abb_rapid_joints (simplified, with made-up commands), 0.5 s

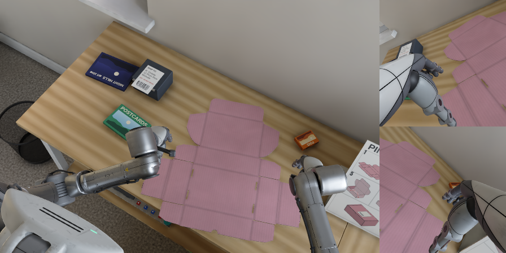R joints 39 54 -42 97 59 -63 25, 680 -305 112, -17 6 -98, 93 33 -14, 104, tips 9 -10 133, 25 112 135, 6 113 135, -11 113 131. L joints 21 16 -37 121 2 -108 66, 535 116 112, -10 -14 -98, -94 -32 14, 104, tips 9 10 133, 25 -112 135, 7 -113 135, -11 -113 131. Torso joints 755. Base. Camera 57 -236 1323, 44 24 -87, 52 -86 3
T_ROB_R: MoveAbsJ [38.6,53.6,-42.2,96.6,59.1,-62.7,24.6], v10, fine, tool0;
T_ROB_R: g_MoveTo 103.7;
T_ROB_R: Set_thumb [8.7,-10.1,133.0];
T_ROB_R: Set_index [24.9,112.4,134.9];
T_ROB_R: Set_middle [6.5,112.8,135.3];
T_ROB_R: Set_ring [-11.3,113.2,131.3];
T_ROB_L: MoveAbsJ [20.6,16.2,-37.4,121.4,2.1,-108.5,65.9], v10, fine, tool0;
T_ROB_L: g_MoveTo 103.7;
T_ROB_L: Set_thumb [8.8,9.9,133.1];
T_ROB_L: Set_index [24.9,-112.4,134.9];
T_ROB_L: Set_middle [6.5,-112.6,135.3];
T_ROB_L: Set_ring [-11.4,-113.2,131.3];
Set_torso [754.7];
Set_base [0.0,0.0,0.0];

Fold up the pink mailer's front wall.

T_ROB_R: MoveAbsJ [37.7,52.3,-42.9,95.0,57.7,-61.1,24.0], v30, fine, tool0;
T_ROB_R: g_MoveTo 98.8;
T_ROB_R: Set_thumb [8.8,-6.1,134.0];
T_ROB_R: Set_index [24.9,109.9,135.4];
T_ROB_R: Set_middle [6.5,110.8,135.3];
T_ROB_R: Set_ring [-11.4,111.2,131.3];
T_ROB_L: MoveAbsJ [19.4,16.5,-37.8,118.8,1.5,-104.7,65.9], v40, fine, tool0;
T_ROB_L: g_MoveTo 91.3;
T_ROB_L: Set_thumb [10.3,1.2,133.7];
T_ROB_L: Set_index [24.9,-103.6,135.5];
T_ROB_L: Set_middle [6.5,-103.8,135.3];
T_ROB_L: Set_ring [-11.4,-104.7,131.3];
